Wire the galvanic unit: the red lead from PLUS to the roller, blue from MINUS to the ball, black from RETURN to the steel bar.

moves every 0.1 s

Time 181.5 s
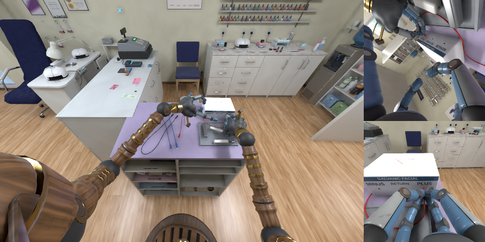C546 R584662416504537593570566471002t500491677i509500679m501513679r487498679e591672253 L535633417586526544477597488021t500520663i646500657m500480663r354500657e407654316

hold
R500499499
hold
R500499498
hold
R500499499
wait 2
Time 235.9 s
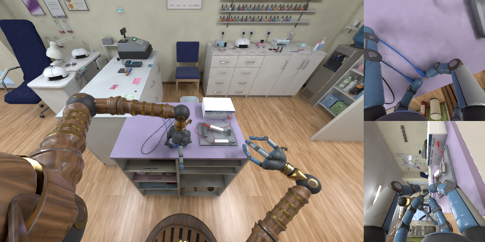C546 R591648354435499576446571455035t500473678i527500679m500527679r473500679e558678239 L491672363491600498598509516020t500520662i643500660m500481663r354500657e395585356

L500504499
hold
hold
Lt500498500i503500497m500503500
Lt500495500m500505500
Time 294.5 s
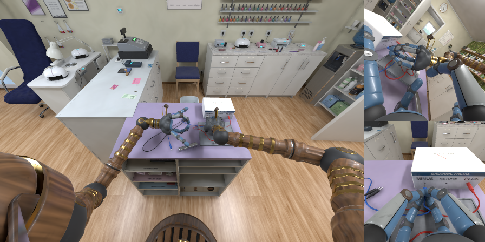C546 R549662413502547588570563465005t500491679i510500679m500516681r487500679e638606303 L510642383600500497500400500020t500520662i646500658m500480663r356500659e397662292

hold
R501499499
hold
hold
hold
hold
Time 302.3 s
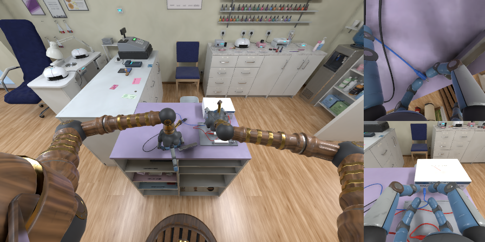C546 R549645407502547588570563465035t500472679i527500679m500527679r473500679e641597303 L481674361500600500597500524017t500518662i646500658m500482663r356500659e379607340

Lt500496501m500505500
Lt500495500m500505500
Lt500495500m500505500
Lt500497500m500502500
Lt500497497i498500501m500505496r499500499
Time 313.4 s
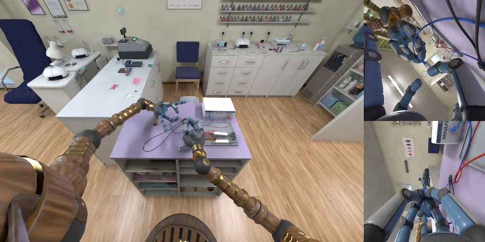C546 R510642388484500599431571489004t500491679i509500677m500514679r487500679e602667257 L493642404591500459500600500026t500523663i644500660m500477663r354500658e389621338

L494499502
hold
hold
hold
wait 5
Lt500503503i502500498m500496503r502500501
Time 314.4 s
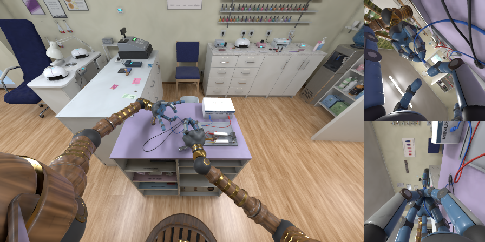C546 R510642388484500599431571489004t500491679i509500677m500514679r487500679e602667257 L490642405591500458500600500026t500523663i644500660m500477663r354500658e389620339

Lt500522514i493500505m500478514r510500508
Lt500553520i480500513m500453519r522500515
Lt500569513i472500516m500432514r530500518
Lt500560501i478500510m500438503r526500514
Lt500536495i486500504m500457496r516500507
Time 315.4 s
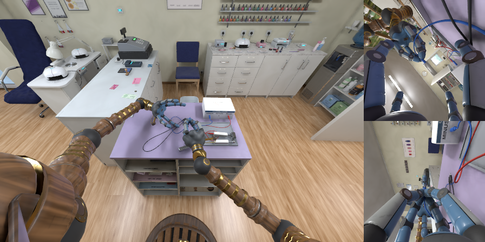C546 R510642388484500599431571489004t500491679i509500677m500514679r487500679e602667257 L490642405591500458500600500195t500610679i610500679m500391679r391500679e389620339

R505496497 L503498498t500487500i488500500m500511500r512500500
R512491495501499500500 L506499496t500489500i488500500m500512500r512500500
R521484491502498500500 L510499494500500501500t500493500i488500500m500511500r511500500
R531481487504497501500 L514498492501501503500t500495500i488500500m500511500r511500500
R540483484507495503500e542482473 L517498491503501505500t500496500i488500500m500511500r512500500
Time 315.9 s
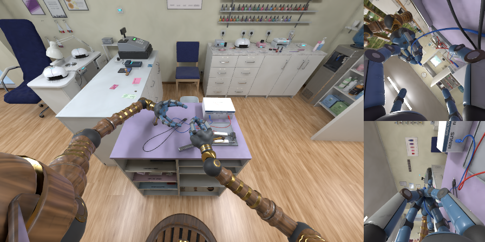C546 R521635384480495598430571490004t500491679i509500677m500514679r487500679e613662254 L495642402590503457498600501164t500593679i590500679m500409679r410500679e389620338

R541488484510494504500e538483465 L519498490504501506500t500495500i488500500m500511500r512500500
R533493486511495504500e527486469 L516498491503502507500t500493500i488500500m500511500r512500500
R525496490511495504500e512494471 L513498492503502507500t500492500i488500500m500511500r512500500
R521498492511496504500e497504467 L512498493504501507500t500491500i488500500m500511500r512500500
R521499491510496503500e498503472 L512498493504501508500t500491500i488500500m500512500r512500500
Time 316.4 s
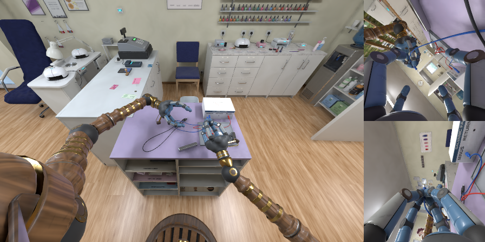C546 R537631378473474593426567497004t500491679i509500677m500514679r487500679e625657235 L503642398588517455484598508136t500582679i572500679m500426679r428500679e387615341

R522499491510496502500e514490488 L511498494504502508500t500491500i488500500m500512500r512500500
R523499491509496502500e531475505 L510498494504502508500t500491500i488500500m500512500r512500500
R523499491509496503500e540465517 L511498494504502508500t500491500i488500500m500512500r512500500
R530497488507494501500 L514498493505502509500t500489500i488500500m500512500r512500500
R537495484504493499500 L516497492507503511500t500488500i488500500m500513500r512500500
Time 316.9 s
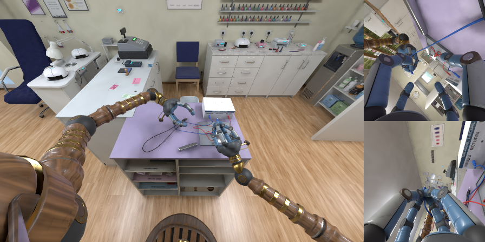C546 R551630371465461585424565499004t500491679i509500677m500514679r487500679e642642235 L510642395581535454469594517103t500566679i554500679m500444679r446500679e387606345

R541495483500493497500 L516496490507503512500t500488500i488500500m500513500r512500500
R538495484494493495500 L516497490507503512500t500487500i488500500m500513500r512500500
R535495485489494493500e534439484 L516498490507503511500t500487500i490500500m500512500r511500500
R532495486487495493500e529438484 L515497492507503510500t500487500i495500500m500506500r506500500
R530495487487495493500e524439484 L515497492507503510500t500487500i496500500m500504500r504500500
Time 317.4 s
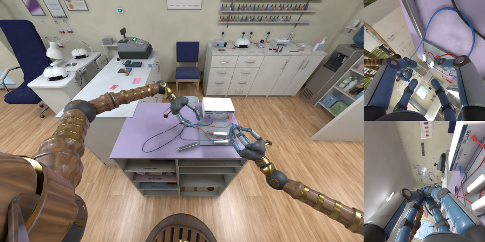C546 R569629364453477585432571482004t500491679i509500677m500514679r487500679e662608228 L517642391570556455453583530068t500548679i540500679m500460679r460500679e391590353

R531495488487494493500e518442482 L515498491507503511500t500497498i495500498m500506498r505500498
R537494485489493494500e514438485 L516497490508503512500t500497500i499500500m500502500r501500500
R542494483491493496500e512432489 L518497490509503512500t500498499i498500499m500502499r502500499
R539494483494495497500e508436496 L519497489510503513500t500491498i492500497m500508497r508500497
R533495486497497498500e504449503 L520498489510503513500t500497500i501500500m500499500r499500500
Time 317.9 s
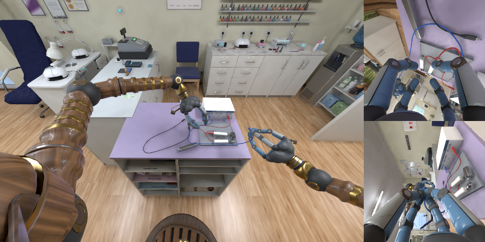C546 R591627355442499582442571460004t500491679i509500677m500514679r487500679e669573219 L528642386550579463437562547051t500537677i533500677m500467677r467500677e401572360

R522495491 L520498488510504513500t500498499i497500499m500503499r503500499
R511497495 L520498488510504514500t500502501i505500502m500495502r495500502
R503498497500500500500t500509495i489500494m500486492r514500492 L520498488511504513500t500501501
Rt500508496i491500496m500488494r512500494 L520499488511504513500
L520498488511504513500
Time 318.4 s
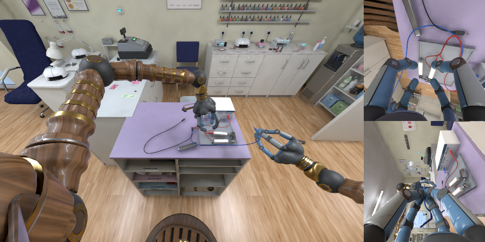C546 R596626353441500581443571459004t500491679i510500678m501515679r486500679e670563219 L539642380525594478429534561056t500538679i537500678m500463679r463500679e421552365

Ri491501495 L520499488511503513500
R499499499m499487493 L520500488511503512500
L521501487511504511500
L524502486510504510500
L526505485509503509500
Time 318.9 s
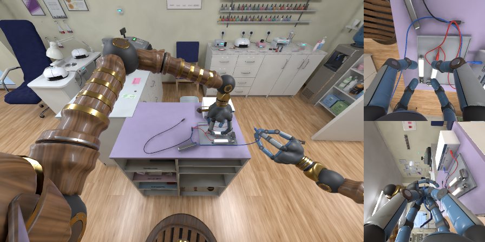C546 R596626353442500581443571459004t500491679i510500678m500515680r487500680e669563219 L551643374504600496429505570056t500538679i538500679m500463679r462500679e447538364

L523509487506501506500
L518513489503500502500
L509514494
L502512497
L499507499
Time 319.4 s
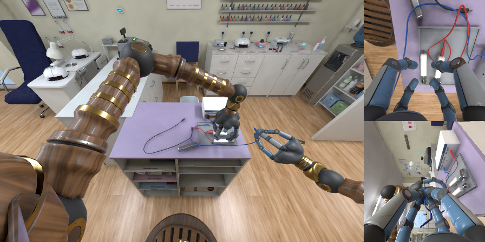C546 R596626353441500581443571459004t500491679i510500678m500515680r487500680e669563219 L557650371499600500429500571056t500538679i538500679m500463679r462500679e460540363

L499503499
L499501498
hold
hold
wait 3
R498499499 L498499499
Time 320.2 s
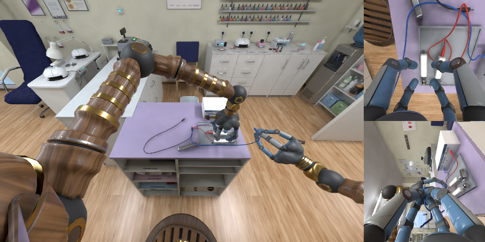C546 R596626353441500581443571459004t500491679i510500678m500515680r487500680e669563219 L557651371500600500429500571056t500538679i538500679m500463679r462500679e461541363

R497499499 L497499500
L497499500
hold
hold
L498506499
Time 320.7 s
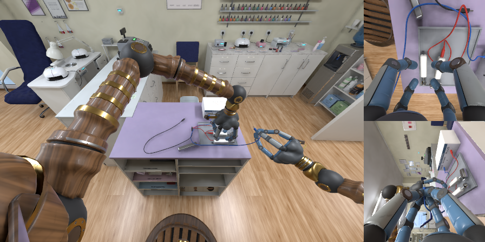C546 R595626353442500581443571459004t500491679i510500678m500515680r487500680e669564219 L557651371500600500429500571056t500538679i538500679m500463679r462500679e460541363

L496514498
L496523498
L497527498
L498524499
L499517499
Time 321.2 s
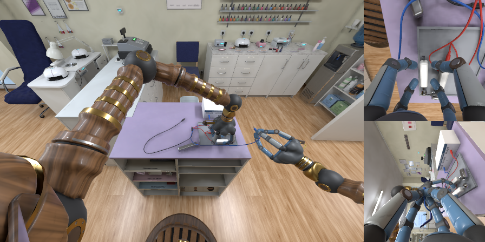C546 R595626353442500581443571459004t500491679i510500678m500515680r487500680e669564219 L556662371499600500429500571056t500538679i538500679m500463679r462500679e461548364

L499509499
L498505499
hold
hold
R499499500
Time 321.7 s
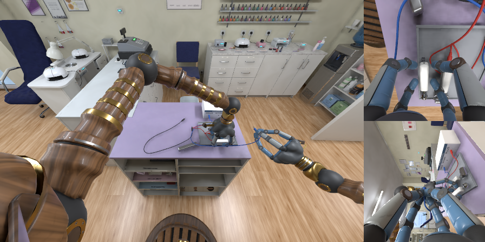C546 R595626353442500581443571459004t500491679i510500678m500515680r487500680e669564219 L556666371500600500429500571056t500538679i538500679m500463679r463499679e462549364

Lt500495500i496500500m500505500r504501500
hold
Lt500495500i496500500m500505500r504501500
Lt500495500i496500500m500505500r504500500
Lt500495500i496500500m500505500r504500500
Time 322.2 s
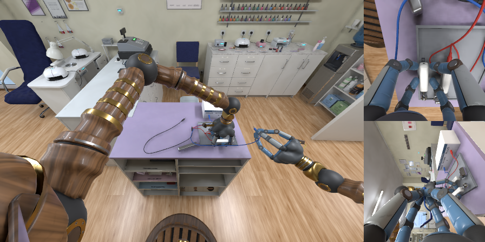C546 R595626353441500581443571459004t500491679i510500678m500515680r487500680e669563219 L556666371500600500429500571044t500532679i533500679m500468679r467500679e462549364

Lt500495500i496500500m500505500r504500500
Lt500495500i495500500m500501500r504500500
Lt500500499i495500500r504500500
Lt500501499i500501500r505500500
Lt500495498i494501497m500507497r505500498
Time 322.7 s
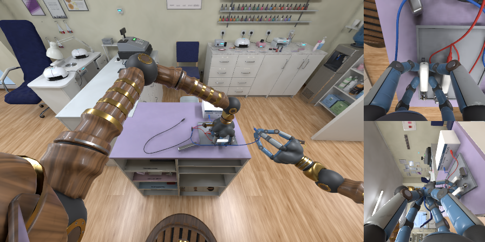C546 R595626353441500581443571459004t500491679i510500678m500515680r487500680e669563219 L556666371500600500429500571040t500529679i529500679m500470679r472500679e462550364

Lt500486494i483501491m500519491r516500491
L499500499500501500500t500479490i472500484m500529484r526500484
L499499499t500478488i469501482m499531482r529499482
Li471503483m497527484r526497485
Li476507486r522494486
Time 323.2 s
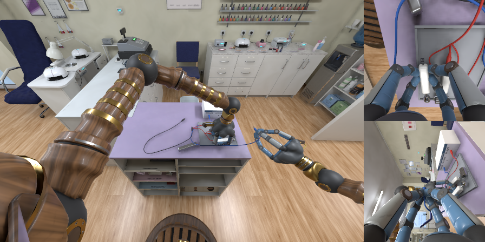C546 R595626353441500581443571459004t500491679i510500678m500515680r487500680e669563219 L556666371500600500430500571023t500523677i520491674m507480675r480507674e462550364

Li478509487r521493487
hold
hold
L499498499
L499496499
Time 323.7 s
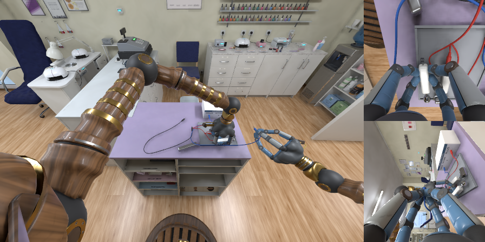C546 R595626353441500581443571459004t500491679i510500678m500515680r487500680e669563219 L556666371500600500430500571023t500523677i520491674m507480675r480507674e462550364

L499492499
L499488499
L499482501498499498500
L499477503495499495500
L498481505487499487500
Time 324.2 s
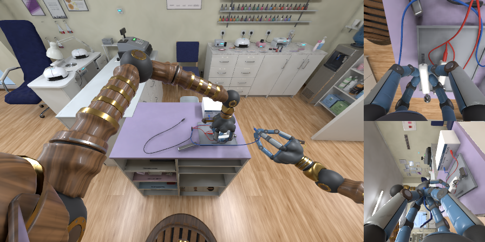C546 R595626353441500581443571459004t500491679i510500678m500515680r487500680e669564219 L556657371506600494430508570023t500523677i520491674m506480675r480507674e457547365

L496490506479498478500
L495495507478495473500
L496496506480491472500
L497496504482487471500e437570492
L497497502485484471500e439573484
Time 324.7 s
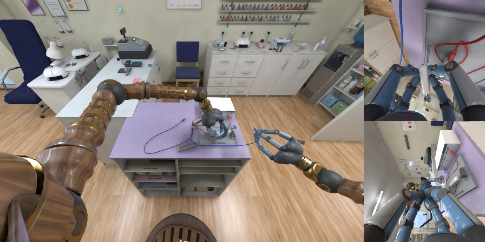C546 R596626353442500581443571459004t500491679i510500678m500515680r487500680e669564218 L557655373555576466439565546023t500523677i520491674m506480675r480508674e424575366

L497497502488480472500
L497498502490476475500
L498497501493475480500
L499497501495474485500e467524480
L500497500496478489500
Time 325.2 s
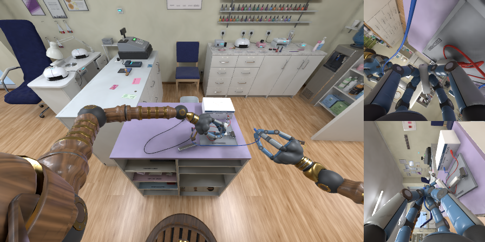C546 R596626353441500581443571459004t500491679i510500678m500515680r487500680e670564219 L558652376588546491455589512023t500523677i519491674m506480675r480508674e399599355

L500498498498487494500
L499499498499493498500m495522487r522491487
L500500497499494499500
L501500496499494499500
L500498498499495499500e526438518
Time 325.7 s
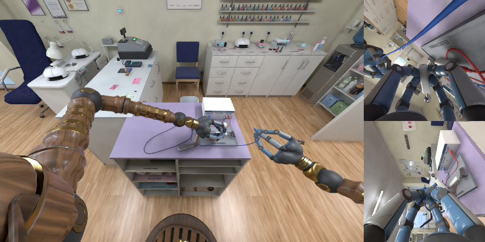C546 R596626353441500581443571459004t500491679i510500678m500515680r487500680e670564219 L559652376591542503458591503023t500523677i520491674m506480675r480508675e400580359

L499497498499495499500e528444514
L499497497499495499500
L498498499500494500500e528461506
L498498501500494500500e529465505
L499497501500494500500
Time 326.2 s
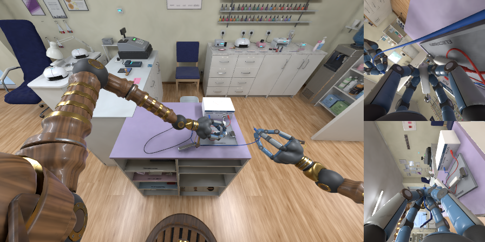C546 R596626353442500581443571459004t500491679i510500678m500515680r487500680e670564219 L558651377591541511459591498023t500523677i520491674m506480675r480508675e415554364

L499498500500494500500
L500498500499491501500
L501497499497486502500
L501497500496482504500
L501497500496481506500i479510488m496522487
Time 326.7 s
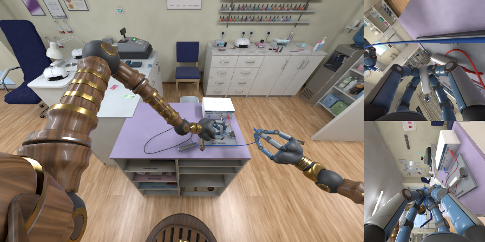C546 R596626353442500581443571459004t500491679i510500678m500515680r487500680e670564219 L558651378585544529458590485023t500523677i520491674m506480675r480508675e431540364

R497500499 L501496500496482508500e553461490
R495502499 L501496501494482511500e557457484
R494502498 L501495502493481513500e559454478
R491504498 L501496500492485512500e551459476
R488506497 L502496500493489511500
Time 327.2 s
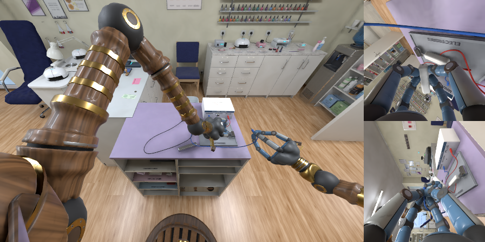C546 R592629353441499581443571459004t500491679i510500678m500515680r487500680e669567219 L558650381560565547450576459023t500523677i520491674m506480675r480508675e457518356

R487507498 L501496502493491511500e533474479
R488507498500501500500 L501495501493492510500e518484487
R487507498 L501496501493492510500e509493493
R485508497 L501497501492494510500i479511487r522490487e505497497
R483510497 L501497501492495509500e504498498
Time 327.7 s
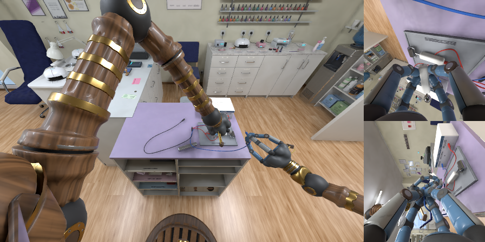C546 R586633352442499582442571460004t500491679i510500678m500515680r487500680e669577218 L558649382540580544444559442023t500523677i520491674m506480675r480507675e465511350

R482512497 L501497501492496509500e506500498
R482512497 L501497501491496509500e508500498
R483511497 L501496502491496509500e510501498
R481511498 L501497502491497509500e507507502
R478514499499500499500 L501498502490498510500e499519511
